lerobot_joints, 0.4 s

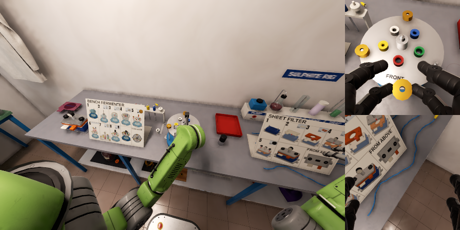R joints 49 -4 78 64 130 128 -131, 424 -613 1119, 33 -47 -82, -82 -57 0, 126, tips 18 -74 147, 18 74 147, -18 74 147, -18 -74 147. L joints -36 -26 73 84 110 120 -98, 514 33 1062, 67 12 -73, 17 -99 0, 40, tips 19 28 147, 18 -28 147, -18 -19 146, -18 20 146. Torso joints 722. Base. Camera 112 13 1572, 69 15 -70, 21 -98 0
{"right_j1.pos": 48.6, "right_j2.pos": -4.1, "right_j3.pos": 77.6, "right_j4.pos": 63.7, "right_j5.pos": 130.5, "right_j6.pos": 128.1, "right_j7.pos": -131.2, "right_grip.pos": 100, "right_thumb_x.pos": 18.4, "right_thumb_y.pos": -73.9, "right_thumb_z.pos": 146.7, "right_index_x.pos": 18.4, "right_index_y.pos": 73.7, "right_index_z.pos": 146.7, "right_middle_x.pos": -18.4, "right_middle_y.pos": 73.7, "right_middle_z.pos": 146.7, "right_ring_x.pos": -18.4, "right_ring_y.pos": -73.7, "right_ring_z.pos": 146.7, "left_j1.pos": -35.9, "left_j2.pos": -26.1, "left_j3.pos": 73.4, "left_j4.pos": 84.3, "left_j5.pos": 109.5, "left_j6.pos": 120.3, "left_j7.pos": -98.2, "left_grip.pos": 32, "left_thumb_x.pos": 18.6, "left_thumb_y.pos": 28.0, "left_thumb_z.pos": 146.6, "left_index_x.pos": 18.4, "left_index_y.pos": -28.0, "left_index_z.pos": 147.0, "left_middle_x.pos": -18.4, "left_middle_y.pos": -19.2, "left_middle_z.pos": 146.0, "left_ring_x.pos": -18.4, "left_ring_y.pos": 19.6, "left_ring_z.pos": 146.4, "t1.pos": 722.4, "forward.pos": 0.0, "left.pos": 0.0, "turn_left.pos": 0.0}

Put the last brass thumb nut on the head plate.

{"right_j1.pos": 48.5, "right_j2.pos": -4.4, "right_j3.pos": 77.8, "right_j4.pos": 63.8, "right_j5.pos": 130.3, "right_j6.pos": 128.2, "right_j7.pos": -131.2, "right_grip.pos": 100, "right_thumb_x.pos": 18.4, "right_thumb_y.pos": -73.8, "right_thumb_z.pos": 146.7, "right_index_x.pos": 18.4, "right_index_y.pos": 73.6, "right_index_z.pos": 146.7, "right_middle_x.pos": -18.4, "right_middle_y.pos": 73.6, "right_middle_z.pos": 146.7, "right_ring_x.pos": -18.4, "right_ring_y.pos": -73.6, "right_ring_z.pos": 146.7, "left_j1.pos": -35.8, "left_j2.pos": -26.3, "left_j3.pos": 73.5, "left_j4.pos": 84.5, "left_j5.pos": 109.7, "left_j6.pos": 120.3, "left_j7.pos": -98.3, "left_grip.pos": 32, "left_thumb_x.pos": 18.6, "left_thumb_y.pos": 28.0, "left_thumb_z.pos": 146.6, "left_index_x.pos": 18.4, "left_index_y.pos": -28.1, "left_index_z.pos": 146.9, "left_middle_x.pos": -18.4, "left_middle_y.pos": -3.2, "left_middle_z.pos": 140.4, "left_ring_x.pos": -18.4, "left_ring_y.pos": 3.2, "left_ring_z.pos": 140.6, "t1.pos": 722.4, "forward.pos": 1.4, "left.pos": -20.5, "turn_left.pos": 0.3}
